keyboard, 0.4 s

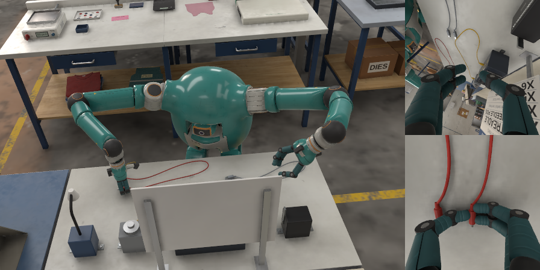R -394 1209 1114, 1 100 0, 34 0 -94, 5, tips 0 -12 128, 12 9 130, -12 10 130. L 221 960 959, -63 77 13, 21 32 -92, 24, tips 0 21 145, 12 -20 146, -12 -20 146. Base. Camera 1207, -3 64 77, 100 5 0

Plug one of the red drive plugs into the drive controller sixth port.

R> d9 r35 s4 q2 x5
